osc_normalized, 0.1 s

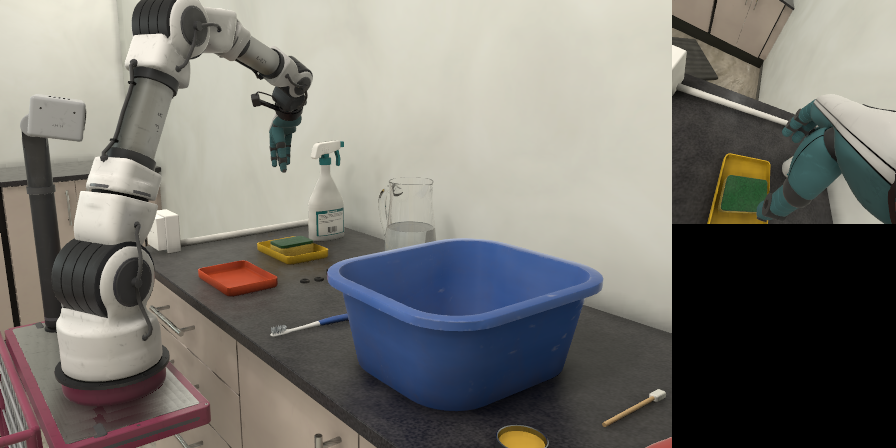R 791 265 233, 0 0 -100, 34 94 0, 84, tips 15 -3 125, 21 97 126, 4 97 125, -12 97 122. Camera 46 -1088 445, 54 81 -23, 83 -56 -2

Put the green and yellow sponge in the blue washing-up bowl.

[0.036, 0.001, -0.112, -0.004, 0.004, 0.122, -0.75, 0.000, 0.000, 0.000, 0.000, 0.000, 0.000, 0.000, 0.000, 0.000, 0.000, 0.000, 0.000]
